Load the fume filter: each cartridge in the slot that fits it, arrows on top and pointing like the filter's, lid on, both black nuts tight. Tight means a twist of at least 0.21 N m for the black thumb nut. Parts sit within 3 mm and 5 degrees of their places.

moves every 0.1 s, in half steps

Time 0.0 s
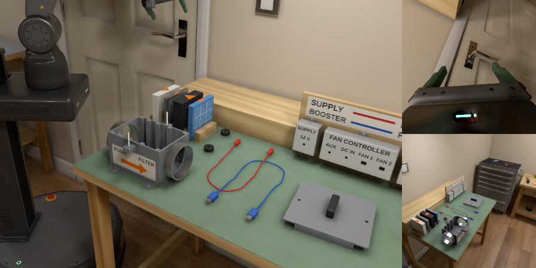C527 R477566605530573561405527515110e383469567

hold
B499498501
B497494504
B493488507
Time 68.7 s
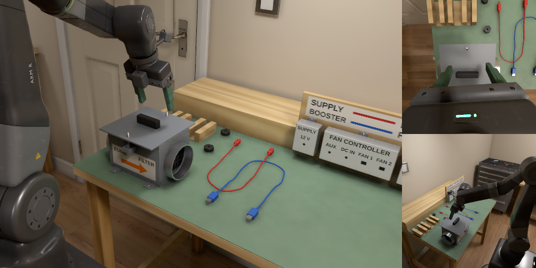C527 R479602484515595527588500452080e431498399

R564500561491474504500
R571510566489472505500
R573518567488470503500
R571524566488470503500
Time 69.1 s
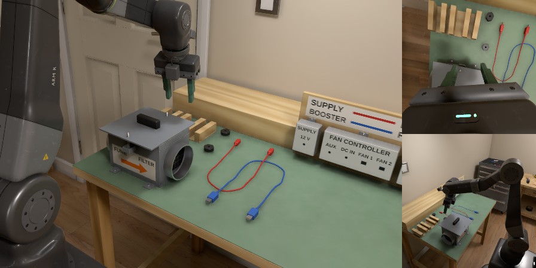C527 R494604498506598521596500472044e442505419

R569530562489472502500
R567538559488472500500
R566546557488470500500
R566552557488470500500
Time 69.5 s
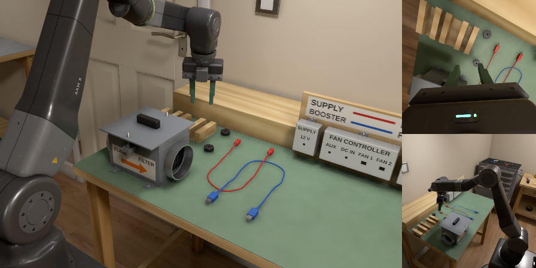C527 R509612512501599512600500495043e455518438

R563554557489470498500
R561554553489472498500
R553552544492476498500
R543552536493480497500
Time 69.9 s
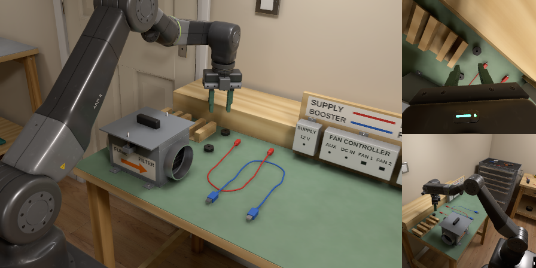C527 R523624523499600503599500516043e466536454

R529544526496486498500
R518536517497492499500
R509522506
R503514501
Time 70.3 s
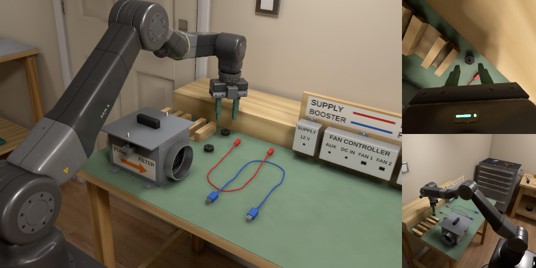C527 R528633528500600500597500523043e470546460

hold
hold
hold
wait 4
R499504498
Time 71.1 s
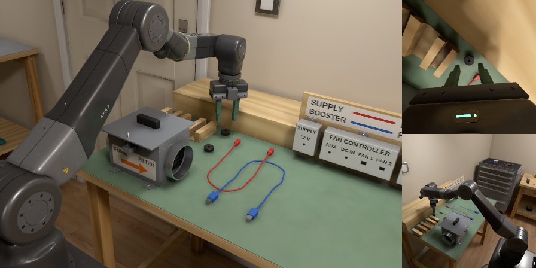C527 R528634528500600500597500523043e471546460

R499512498500498500500
R500524500
R498532501
R500536500
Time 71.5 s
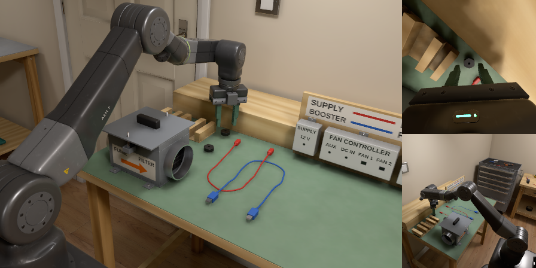C527 R528639528500600500597500524043e471548462

R500534500
R499526498
R499516498
R499506498
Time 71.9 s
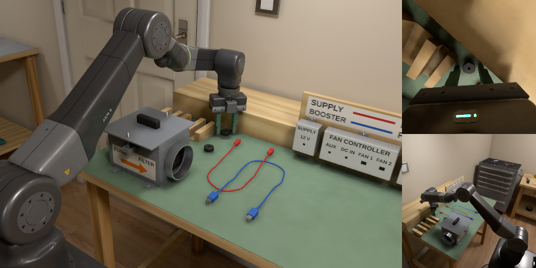C527 R528645528500600500597500524043e472550463

hold
hold
R499498498500498500460
R499498498500498500460
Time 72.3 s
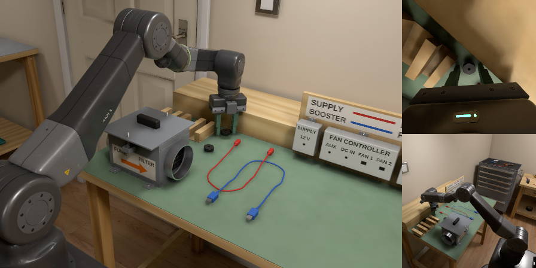C527 R528645528500600500597500525043e472551463

R499498498500500500460
hold
hold
R499498498500500500490
R499498498500500500490
R499498498500500500490
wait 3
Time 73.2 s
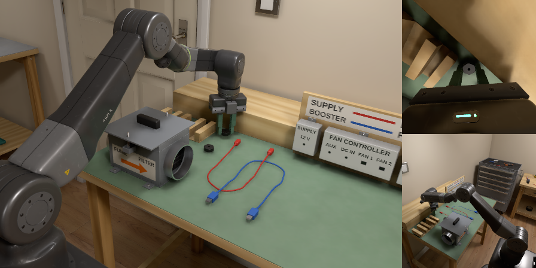C527 R528645528500600500597500524030e472551463

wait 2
R499492498
R499484498
R494474494502492499500
R489464490500482500500
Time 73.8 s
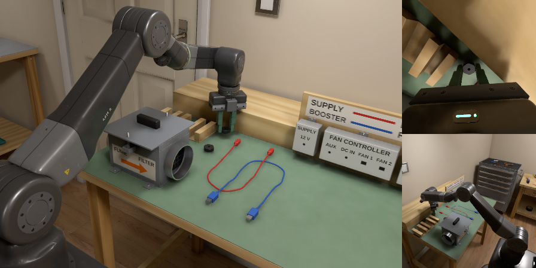C527 R528642528500600500596500527030e471549462

R479454483500470500500
R470446476500456500500
R460442469500440500500
R453444464500428500500
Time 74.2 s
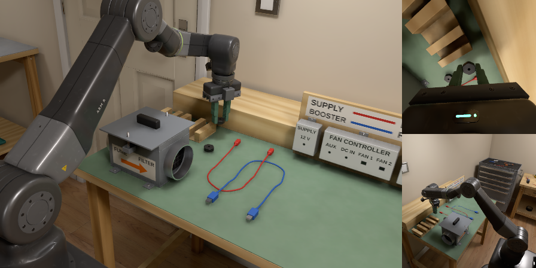C527 R521631523500600500582500557030e466538456

R449444459500420500500
R447444456499418498500
R446444457499418498500
R446446457498416501500
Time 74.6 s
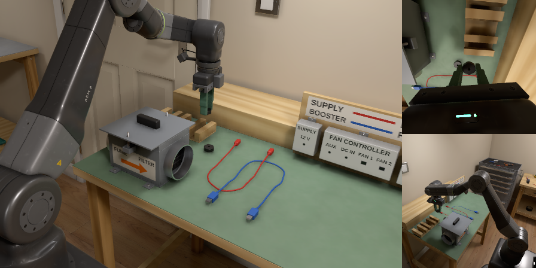C527 R510619514501600501534499594030e457524446

R448446457498416501500
R447446458500416500500
R443450456500418500500
R444458455498418501500
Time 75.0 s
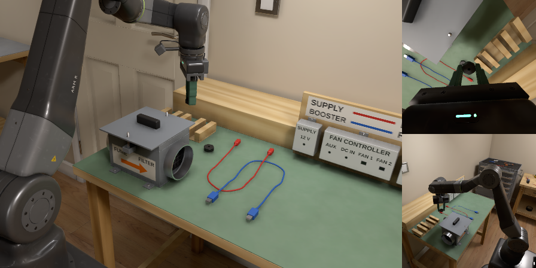C527 R498608505501600501471500596030e449513434

R446470457498422501500
R448482457500428500500
R454498463500440500500
R463510469498454501500
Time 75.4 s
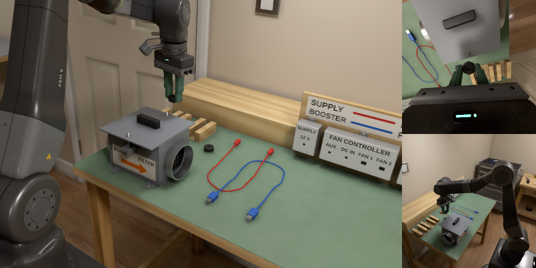C527 R486604496501600500426500567030e442507425

R475516480498470501500
R485516488500482500500
R493512493
R498508497
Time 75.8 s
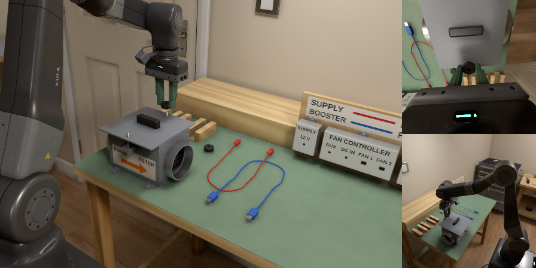C527 R483608494500600500416500554030e440506423

hold
hold
hold
R501500497
R501502497
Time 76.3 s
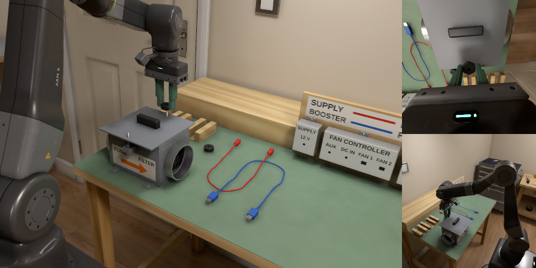C527 R483608494500600500416500554030e440506424

R502506499
R500508500
R500508500
R499508498
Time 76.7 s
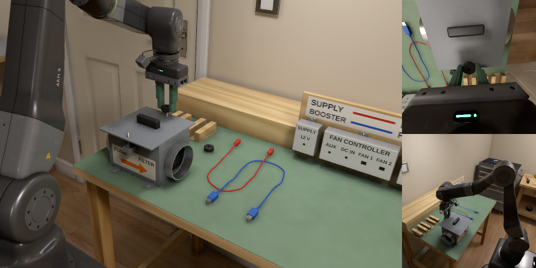C527 R483610494500600500416500554030e441507425

R501510497
R501508497
R499506498
R499504498
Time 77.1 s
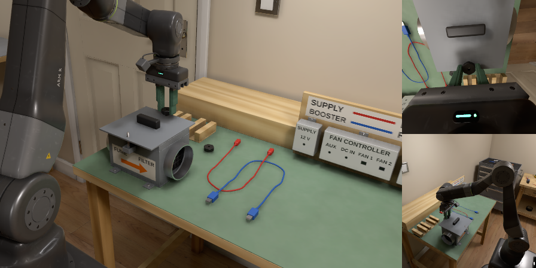C527 R483612494500600500416500554030e441507425

hold
R499504498500498500500
hold
hold
R499504498500528500500
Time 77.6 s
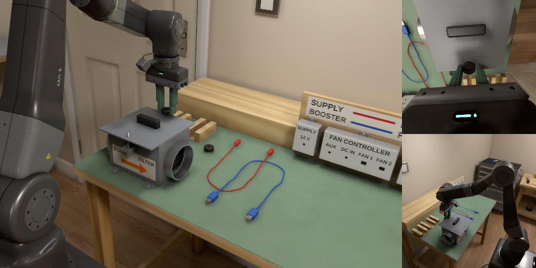C527 R483612494500600500416500554030e441507425

R499504498500558500500
R499504498500582500500
R499504498500600500500
R499504498500608500500
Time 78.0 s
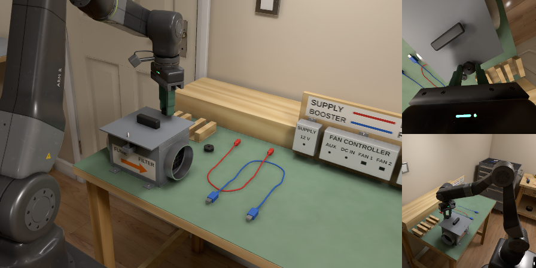C527 R483612494500600500459500591030e441507425

R499504498500608500500
R499504498500608500500
R499504498500610500500
R499504498500610500500
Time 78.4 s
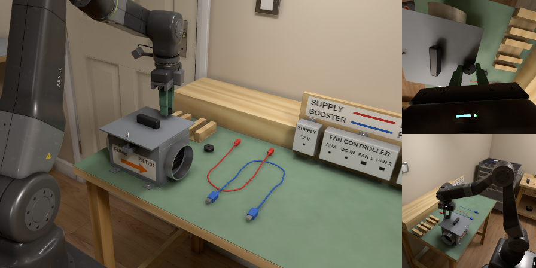C527 R483612494500600500539500592030e441507425

R499504498500608500500
R499504498500608500500
R499504498500610500500
R499504498500610500500
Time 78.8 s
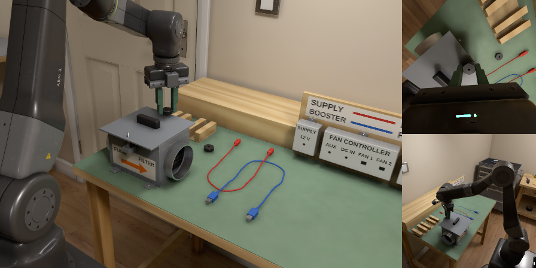C527 R483612494500600500594500534030e441507425

R499504498500608500500
R499504498500608500500
R499504498500608500500
R499504498500610500500
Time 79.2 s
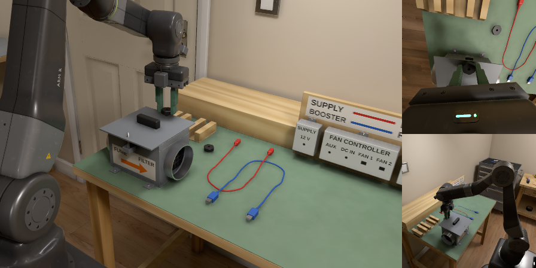C527 R483612494500600500589500455030e441507425

R499502498500610500500
R499502498500608500500
R499502498500608500500
R499502498500610500500
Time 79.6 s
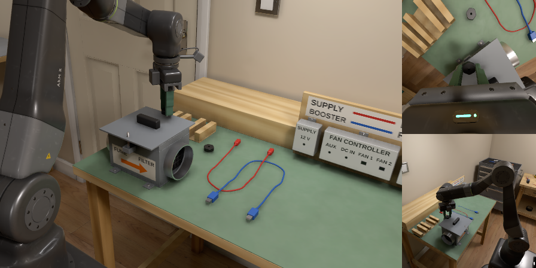C527 R483612494500600500528500404030e441507425

R499502498500610500500
R499502498500608500500
R499502498500608500500
R499502498500610500500
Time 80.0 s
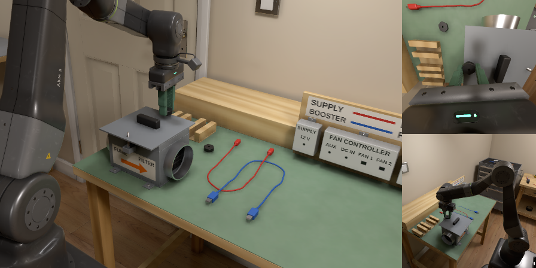C527 R483612494500600500449500414030e441507425

R499502498500610500500
R499502498500608500500
R499502498500606500500
R499502498500590500500
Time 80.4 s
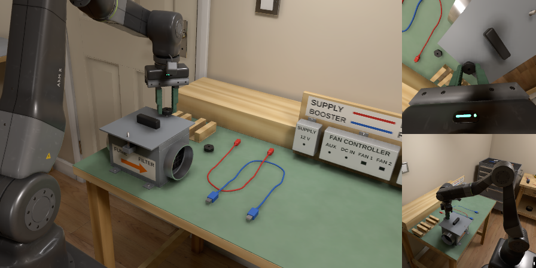C527 R483612494500600500402500479030e441507425

R499502498500570500500
R499502498500540500500
R499502498500514500500
hold
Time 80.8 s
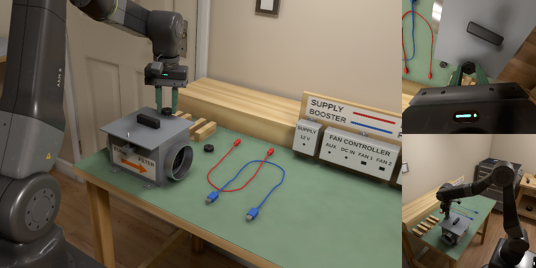C527 R483612494500600500401500511030e441507425

hold
R499502498500500500510
R499502498500500500509
hold
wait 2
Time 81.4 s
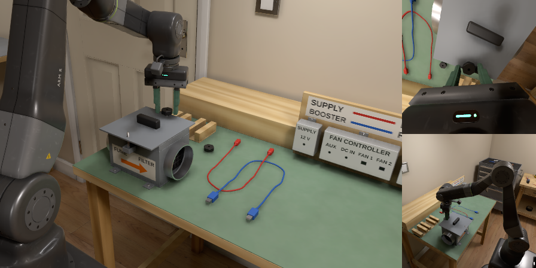C527 R483613494500600500401500511040e441507425

hold
R501502497500486500500
R501506497500460500500
R499508498500430500500
